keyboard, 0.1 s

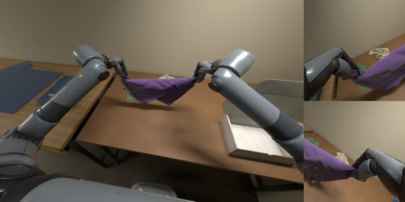R 227 351 454, -11 97 20, 2 -20 98, 0, tips 17 38 124, 24 50 125, 6 49 125, -13 47 121. L -148 358 504, 28 95 14, -14 19 -97, 0, tips 15 -37 125, 24 -51 125, 6 -51 126, -13 -48 121. Base. Head 9 49. Camera 624, 0 75 66, 100 0 0

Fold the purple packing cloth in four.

R> f10 w4 k1 l1 L> d1 f10 w5
